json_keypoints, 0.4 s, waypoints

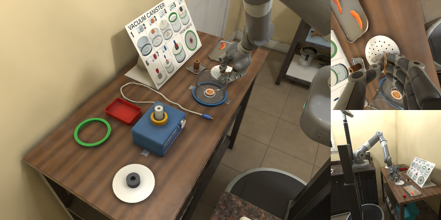R 483 -167 48, 34 -16 -93, -83 41 -38, 0, tips 0 -16 178, 30 11 178, 0 8 176, -30 11 178. Base. Camera 246 751 776, 35 -59 -73, -86 -51 0
{"arm": {"points": [441.9, -147.2, 159.4, 491.1, -170.9, 52.0, 474.1, -162.6, 44.3], "thumb": [0.0, -15.6, 178.4], "index": [30.3, 10.6, 178.2], "middle": [0.0, 8.1, 176.2], "ring": [-30.3, 10.6, 177.7]}, "base": [0.0, 0.0, 0.000]}

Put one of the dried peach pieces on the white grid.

{"arm": {"points": [442.3, -147.2, 157.7, 498.5, -174.5, 53.5, 466.8, -159.0, 39.3], "thumb": [0.0, -26.5, 175.4], "index": [30.3, 10.3, 177.3], "middle": [0.0, 15.1, 180.5], "ring": [-30.3, 10.7, 177.6]}}
